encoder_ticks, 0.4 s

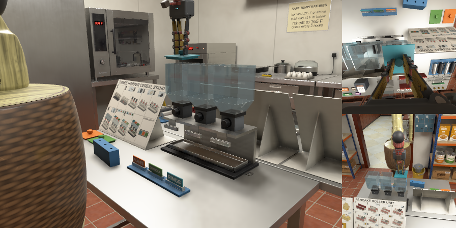R joints 4 24 31 60 2 62 10, 740 -42 424, 5 3 -100, 26 96 4, 26. Torso joints 394. Base. Camera -208 -598 435, 81 53 -24, 54 -84 -2
2097,2317,2406,2732,2075,2749,2159,26,394,0,0,2048

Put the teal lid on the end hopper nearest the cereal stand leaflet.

2098,2316,2406,2732,2075,2749,2157,17,394,0,0,2048
